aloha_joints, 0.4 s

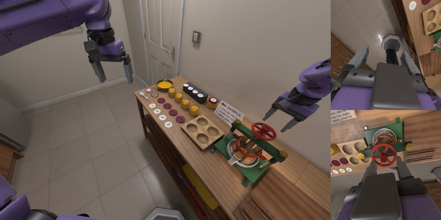R joints 153 -12 -35 99 48 -77 33, 479 -398 332, 1 -1 -100, -77 -63 0, 58. L joints 152 34 48 82 -1 -122 75, 494 228 482, 0 0 -100, 0 -100 0, 94. Torso joints 811. Base. Camera 132 9 709, 70 8 -71, 11 -99 0
[2.646, 0.590, 0.843, 1.432, -0.023, -2.132, 1.312, 1.00, 2.665, -0.203, -0.610, 1.721, 0.845, -1.351, 0.573, 0.61, 0.811, 0.000, 0.000, 0.000]

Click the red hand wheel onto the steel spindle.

[2.645, 0.591, 0.843, 1.434, -0.026, -2.129, 1.311, 1.00, 2.752, -0.101, -0.785, 1.777, 0.761, -1.369, 0.394, 1.00, 0.812, 0.000, 0.000, 0.000]
